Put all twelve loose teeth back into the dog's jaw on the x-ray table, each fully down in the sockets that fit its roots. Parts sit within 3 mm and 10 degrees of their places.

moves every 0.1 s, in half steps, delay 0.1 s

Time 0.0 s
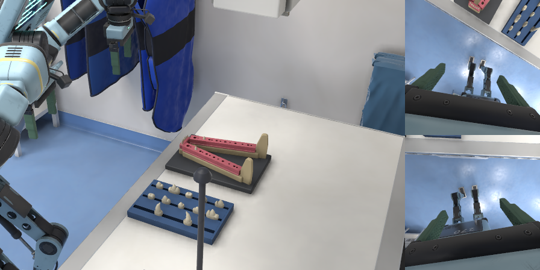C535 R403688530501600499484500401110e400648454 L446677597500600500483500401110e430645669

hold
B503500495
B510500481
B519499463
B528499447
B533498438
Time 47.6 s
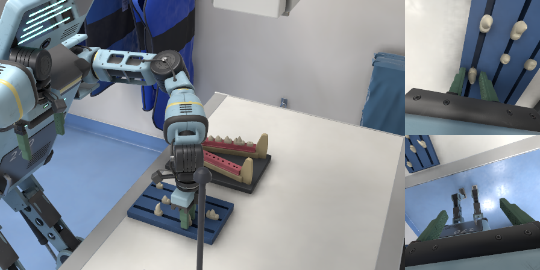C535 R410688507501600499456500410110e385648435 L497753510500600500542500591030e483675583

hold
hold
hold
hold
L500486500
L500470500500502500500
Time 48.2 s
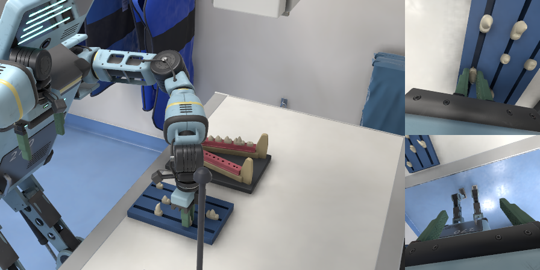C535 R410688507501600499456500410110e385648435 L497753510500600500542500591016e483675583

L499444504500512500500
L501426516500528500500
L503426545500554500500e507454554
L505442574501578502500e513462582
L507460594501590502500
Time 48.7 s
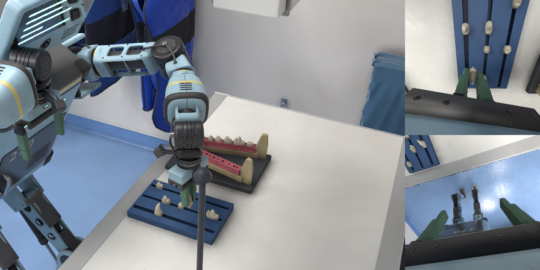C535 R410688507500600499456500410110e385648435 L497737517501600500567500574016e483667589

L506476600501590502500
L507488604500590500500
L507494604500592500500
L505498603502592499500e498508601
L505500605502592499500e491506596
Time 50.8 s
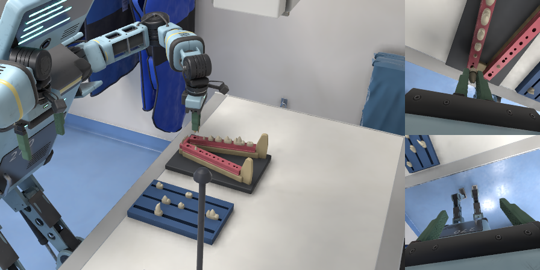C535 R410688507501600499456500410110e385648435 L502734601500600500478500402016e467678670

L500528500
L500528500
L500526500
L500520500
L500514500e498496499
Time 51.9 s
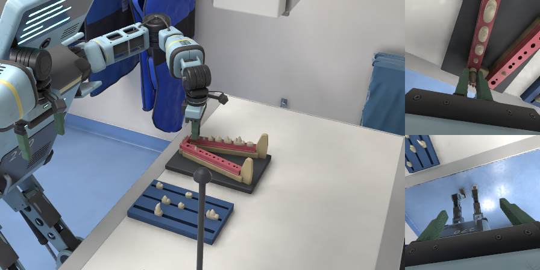C535 R410688507501600499456500410110e385648435 L502743601500600500478500402016e468680669

hold
hold
L500494500
L500480500
L500458500
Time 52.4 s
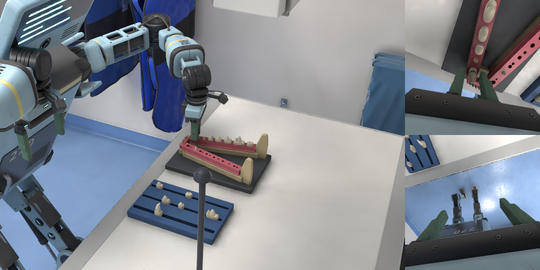C535 R410688507501600499456500410110e385648435 L502742601500600500478500402030e468680669

L500432500
L503428476498502501500
L509452437
L512476407500504500500e550464427
L515490396502506499500e552466414
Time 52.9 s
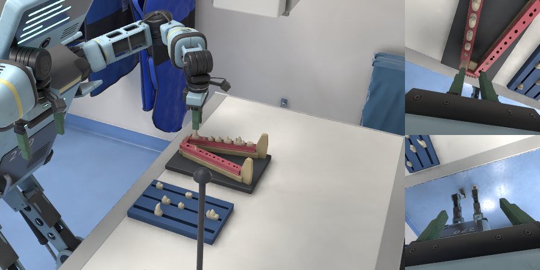C535 R410688507501600499456499410110e385648435 L503728592500600499477499403030e470675665

L515496396500506500500e548476409
L514500398500506500500e543480404
L514498398500508500500
L513500396500508500500
L513502396498508501500
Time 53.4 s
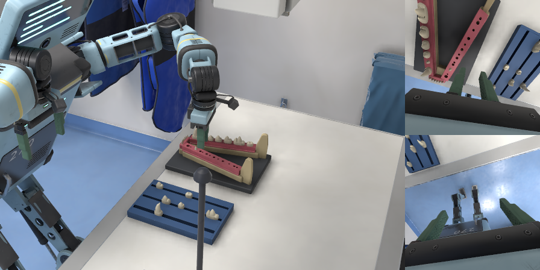C535 R410688507501600499456499410110e385648435 L507727565500600500471500404030e483668640

L514502398498508501500
L514502398499506498500
L514504398499506498500e505496394
L514512398499508498500
L515520400499508498500
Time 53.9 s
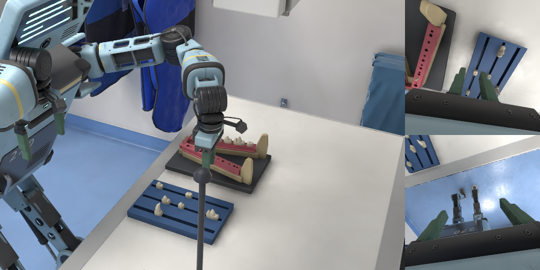C535 R410688507500600499456499410110e385648435 L511727537500600500465500407030e487668613

L513534409500508500500
L511550424500508500500
L508554448498506499500
L505544476498504499500
L503526495
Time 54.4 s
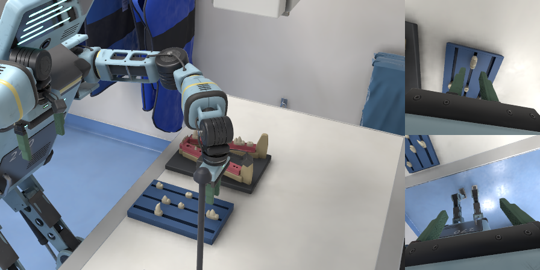C535 R410688507501600499456500410110e385648435 L513738517499600500459499409030e485676589

L501512502
L500502500
hold
hold
L500522500
L502542499
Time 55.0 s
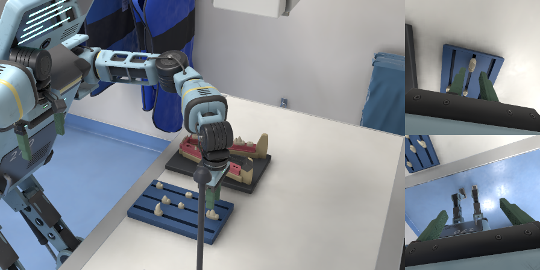C535 R410688507501600499456500410110e385648435 L514741516500600499458499409030e485678588

L502554499
L500548500
L498534501
L500516500
L500506500
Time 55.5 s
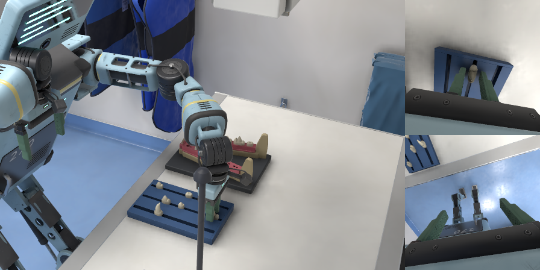C535 R410688507501600499456500410110e385648435 L514752517500600499458499409030e485684587

L500502500
hold
L500500500500500500470
L500500500
hold
hold
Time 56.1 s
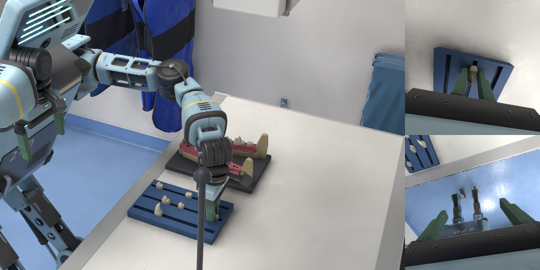C535 R410688507501600499456500410110e385648435 L514753517500600499458499409017e485684587

hold
hold
L500488500
L500472500
L502448506500502500500
L504430515
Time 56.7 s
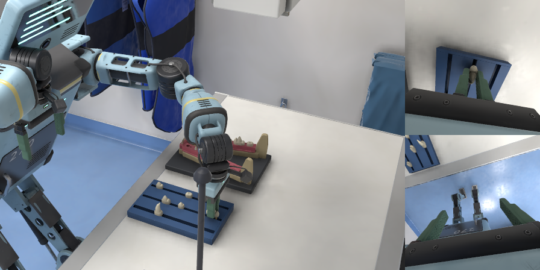C535 R410688507501600499456500410110e385648435 L514749517500600499458499409016e485683588

L509426539500506500500
L514436563500508500500e511456559
L519456580500510500500
L519474588501510502500
L521488592502510501500
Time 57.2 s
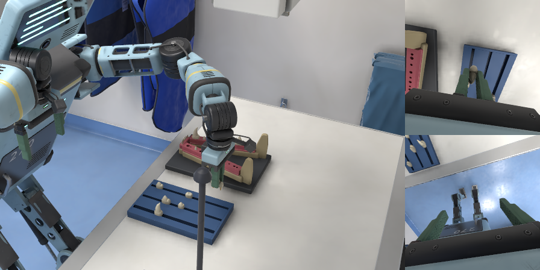C535 R410688507501600499456500410110e385648435 L517733531500600499452499412016e487673600

L521494594502510499500
L521498594500510500500
L521500594500510500500
L520504590500510500500e492498571
L519506580500510500500
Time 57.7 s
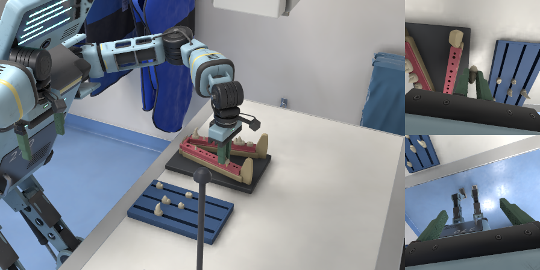C535 R410688507501600499456500410110e385648435 L523732556500600499444500417016e488673623

L513508559
L508510535502504501500
L504506513
L501502504
hold
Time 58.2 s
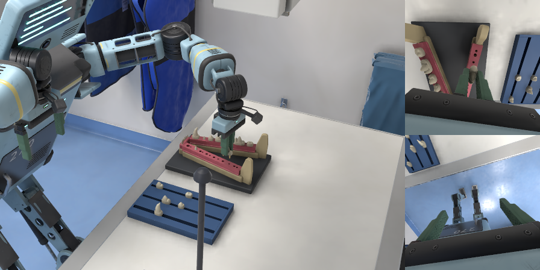C535 R410688507501600499456500410110e385648435 L525734567500600500440500420016e486673633

hold
L500512500
L500524500
L500530500
L500526500
L499524498
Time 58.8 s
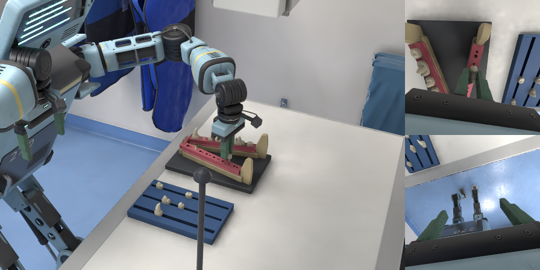C535 R410688507501600499456500410110e385648435 L525738567500600500440500420016e486675633

L500520500
L500514500
L500510500
hold
hold
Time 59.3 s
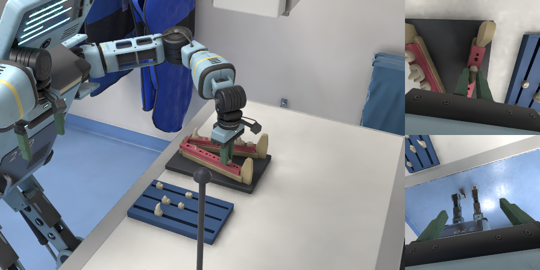C535 R410688507501600499456500410110e385648435 L525742567500600500440500420016e487677633

hold
L500500500500500500514
hold
hold
hold
L500492500
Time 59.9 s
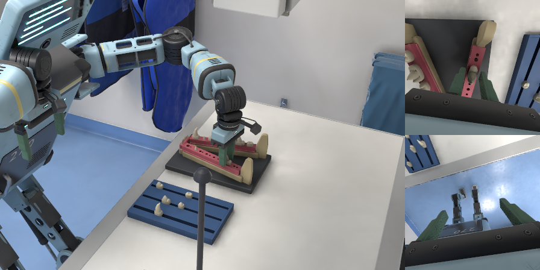C535 R410688507501600499456500410110e385648435 L525743567500600500440500420030e487677633

L500480500
L496458495
L488436489500498500500
L467436474500496500500
L440456453500492500500e497468484
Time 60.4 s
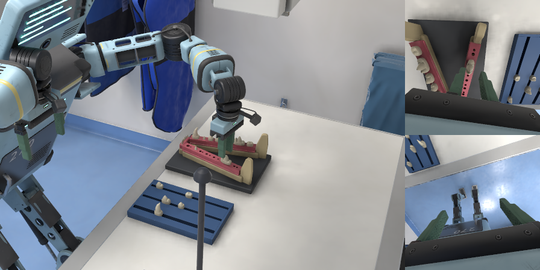C535 R410688507501600499456500410110e385648435 L524732566500600500441500419030e486674633

L421476437500490500500
L415488431500490500500
L415496431500490500500
L415502431500490500500e503486453
L416508433498490501500e503488445
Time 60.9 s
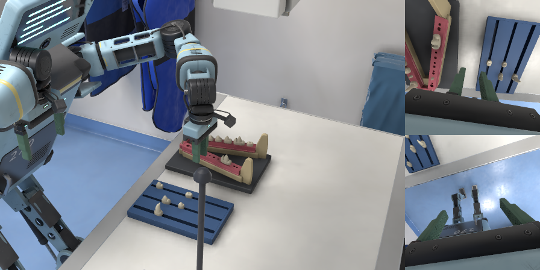C535 R410688507500600499456499410110e385648435 L502727549501600500448500414030e487668626

L416516433499492502500e502494443
L423530437501492502500e503504439
L437550449500490500500e503512445
L456554465498492501500
L477544484500494500500
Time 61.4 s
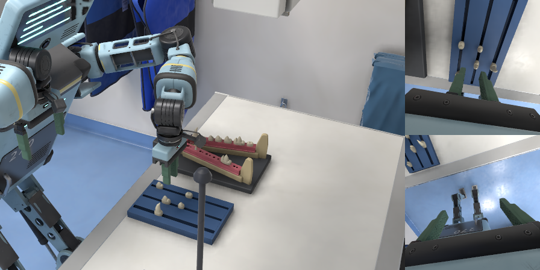C535 R410688507501600499456500410110e385648435 L483736533500600500456500410030e487668610

L492526494500496500500
L498512499
hold
hold
hold
L502522499
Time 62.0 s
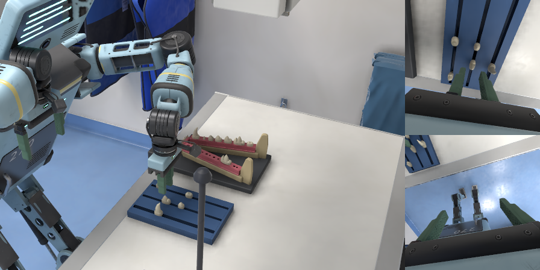C535 R410688507501600499456500410110e385648435 L481741532500600500458500409030e488670607

L502542499
L500552500
L500548500
L500534500
L500518500
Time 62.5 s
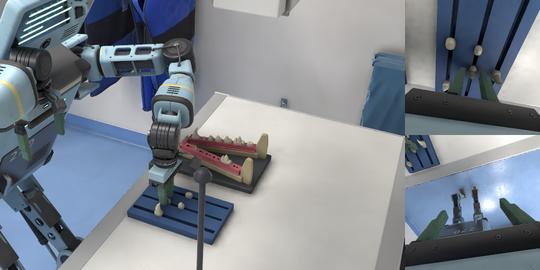C535 R410688507501600499456500410110e385648435 L481751532500600500458500409030e489676606

hold
hold
L500500500500500500470
hold
hold
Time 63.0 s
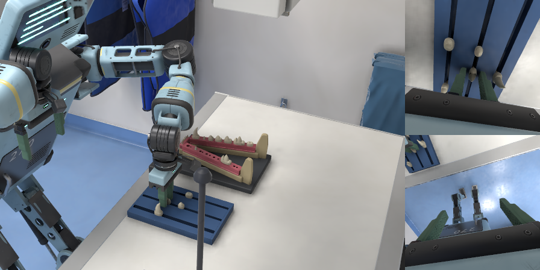C535 R410688507501600499456500410110e385648435 L481753532500600500458500409020e489677606

hold
hold
hold
L500486500
L501470502
L506446505500502500500
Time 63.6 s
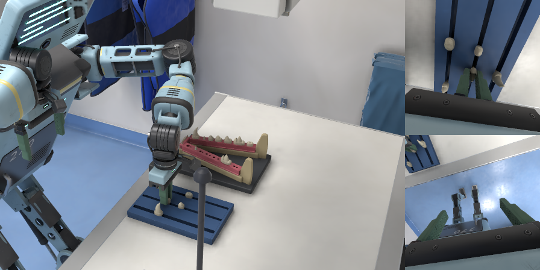C535 R410688507501600499456500410110e385648435 L481751532500600500458500409014e489677606

L512428513500504500500e497460524
Re498496501 L530426533500506500500e495460541
L546438551500508500500e496474557
L559462566501510502500e496490572
L565474573500510500500e494496573
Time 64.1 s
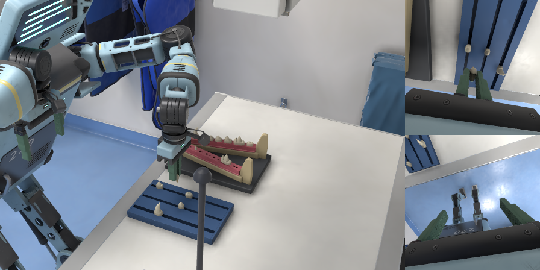C535 R410688507501600499456500410110e384648435 L489734540500600500453500412014e488669615

L565488575502510499500e493504569
L567494574502510499500e491506563
L567502574500510500500e491512557
L567502574500508500500e489510555
L565504573500510500500
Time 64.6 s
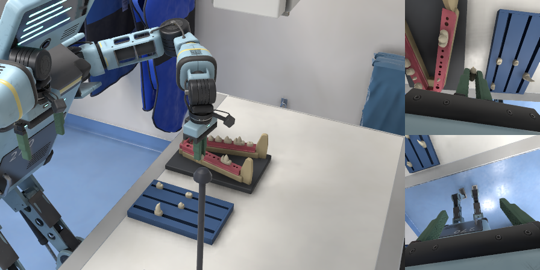C535 R410688507501600499456500410110e384648435 L506732560500600499445499416014e486670633

L558506564502510499500
L541508547
L524508526499504498500
L512506511
L503502503
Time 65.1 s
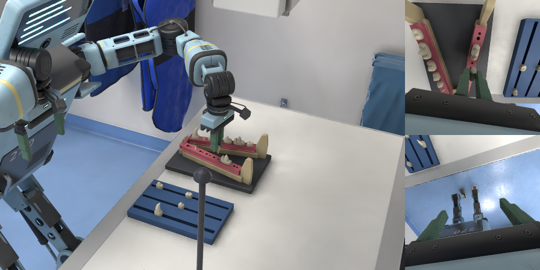C535 R410688507501600499456500410110e384648435 L518734573500600499440500420014e483673642

hold
hold
L500512500
L500524500
L500530500
L500526500
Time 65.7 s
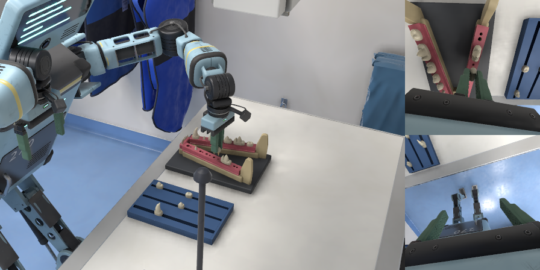C535 R410688507501600499456500410110e384648435 L518736573500600499440500420014e484674642

L500524500
L500520500
L500514500
L500510500
hold
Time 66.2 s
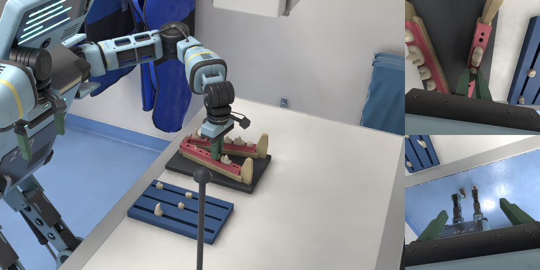C535 R410688507501600499456500410110e384648435 L518742573500600499440500420014e484677642

hold
hold
L500500500500500500516
hold
hold
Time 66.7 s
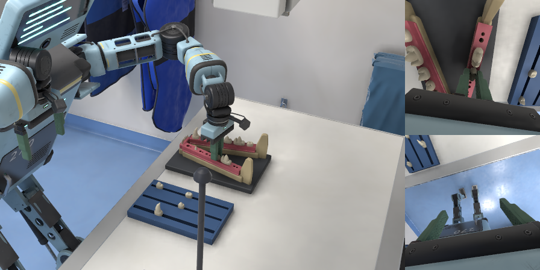C535 R410688507501600499456500410110e384648435 L518743573500600499440500420021e484677642

hold
L500494500
L500480500
L493460496
L480442487e496468495
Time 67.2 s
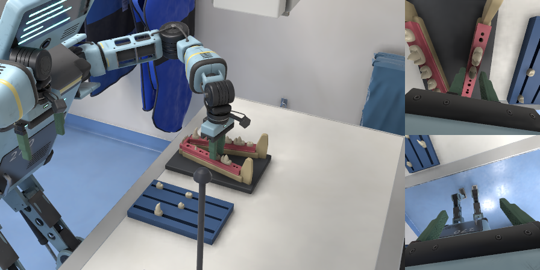C535 R410688507501600499456500410110e384648435 L518740573500600499440500420030e484676642

L457444473
L428466459500496500500
L410488449501492502500
L405498444501488502500
L405504444500486500500e509486458
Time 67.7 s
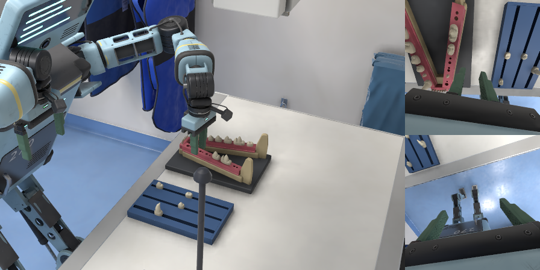C535 R410688507500600499456500410110e384648435 L501730563500600500443500418030e484670639

L405508444500486500500e508482456
L410518449501486502500e510490447
L420534455501484502500e512504447
L440544467500486500500e509508460
L468540484498490501500
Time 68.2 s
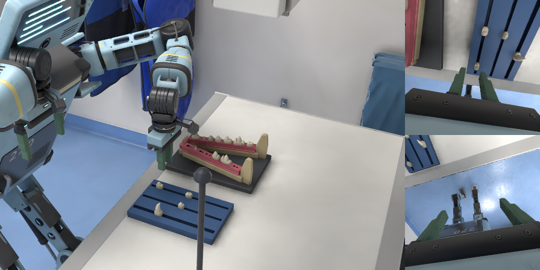C535 R410688507501600499456500410110e384648435 L478736550500600500455500411030e486668627

L490526495
hold
hold
L500500500
hold
L500512500
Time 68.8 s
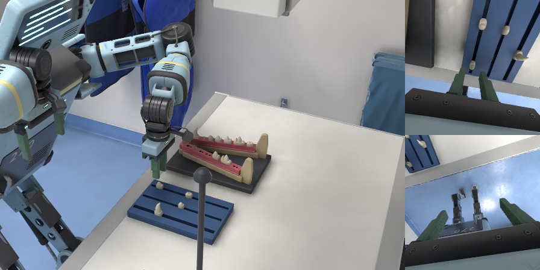C535 R410688507501600499456500410110e384649435 L476741549500600500458500409030e487670623

L500532500
L500546500
L500550500
L500542500
L500526500
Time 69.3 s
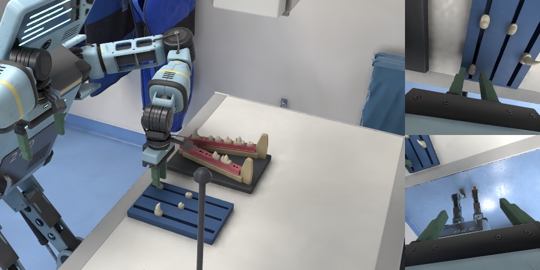C535 R410688507501600499456500410110e384649435 L476749548500600500458500409030e488675622

L500510500
L500504500
hold
hold
L500498500500500500470
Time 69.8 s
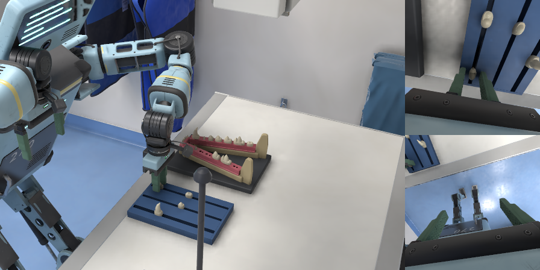C535 R410688507501600499456500410110e384649435 L476753549500600500458500409030e489677622

hold
hold
hold
hold
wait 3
L500488500
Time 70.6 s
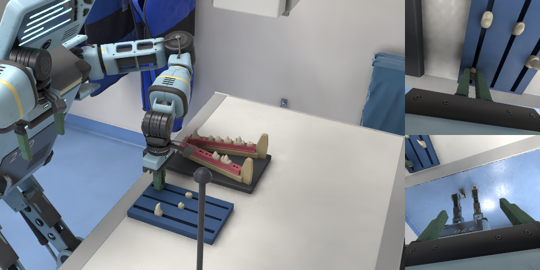C535 R410688507501600499456500410110e384649435 L476753549500600500458500409013e489677622

L502470501
L507444504e492468509
L514424513500504500500e489460520
L535422527500508500500e487466541
L555440545502510499500e487482554
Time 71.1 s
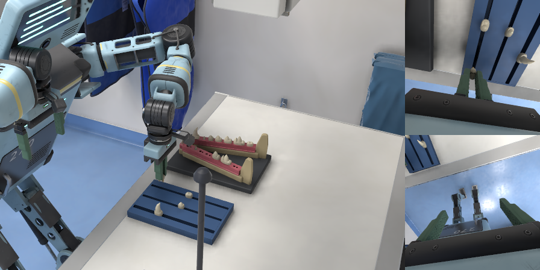C535 R410688507501600499456500410110e384648435 L477741550500600499457500410013e487670625

L573458556500512500500e484492561
L579478564500512500500e484504561
L582492566500512500500e485512556
L581500564502512499500e487514548
L579504563502512499500e488514539
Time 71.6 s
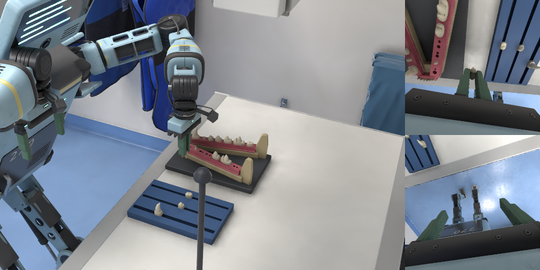C535 R410688507501600499456500410110e384648435 L496732564500600499448499415013e483669641

L573506556500512500500e490510530
L552510541500508500500e492510523
L530510525501504498500
L514504511501502498500
hold
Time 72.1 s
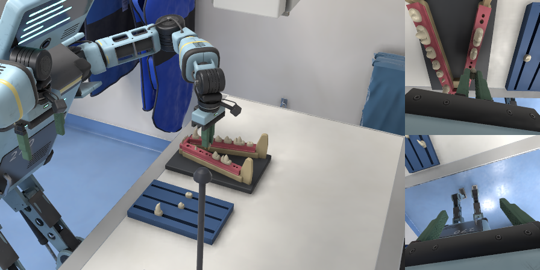C535 R410688507500600499456500410110e384648435 L511733577500600500441500420013e481673648

L500502500
hold
hold
hold
L500510500
L500522500
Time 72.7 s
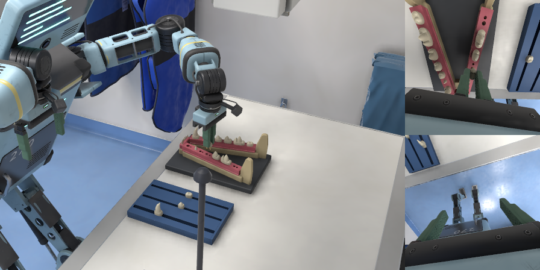C535 R410688507501600499456500410110e384648435 L512734577500600500440500420013e481673648

L500528500
L500528500
L500524500
L500520500
L500514500
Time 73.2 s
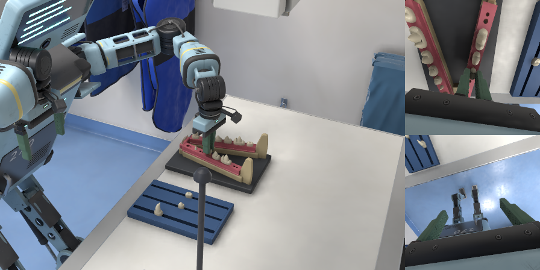C535 R410688507501600499456500410110e384648435 L512740577500600500440500420013e481675648

L500510500
hold
L500502500
hold
hold
L500500500500500500517
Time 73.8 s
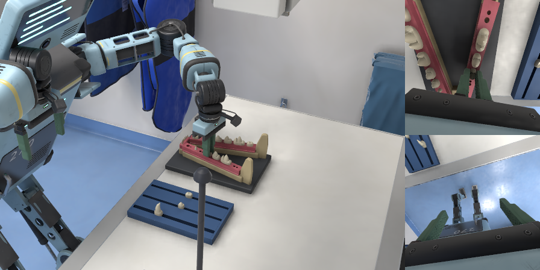C535 R410688507501600499456500410110e384648435 L512743577500600500440500420013e482676648

hold
hold
hold
L500494500
L500482500
